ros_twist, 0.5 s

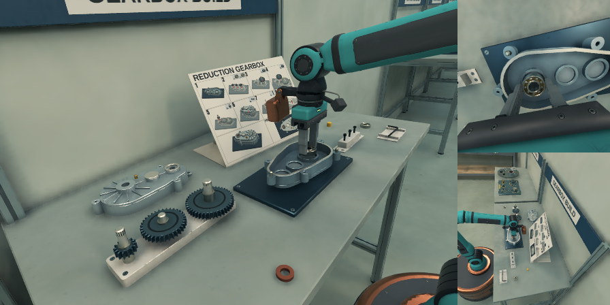R 479 -8 64, 0 0 -100, 2 100 0, 46. Camera 181 633 382, 62 -66 -42, -75 -65 -8

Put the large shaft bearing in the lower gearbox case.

twist: {linear: {x: -0.001, y: 0.001, z: -0.018}, angular: {x: 0.00, y: 0.00, z: 0.00}}
gripper: {position: 0.036}
